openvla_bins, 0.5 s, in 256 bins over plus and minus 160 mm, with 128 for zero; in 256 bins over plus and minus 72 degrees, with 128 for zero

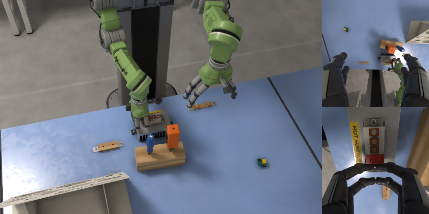R -89 62 1497, -4 59 81, 28 78 -56, 3, tips 18 -10 131, 18 9 131, -18 7 130, -18 -7 130. L 157 -36 1151, -5 59 81, -96 20 -20, 126, tips 18 74 147, 18 -74 147, -18 -74 147, -18 74 147. Base. Camera 1319, 5 -59 -81

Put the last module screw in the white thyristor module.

127 129 130 128 128 128 0 128 128 128 128 128 128 128 128 128 128 128 128 128 128 128 128 128 128 255 128 128 128 128 128 128 128 128 128 128 128 128 128 128 128
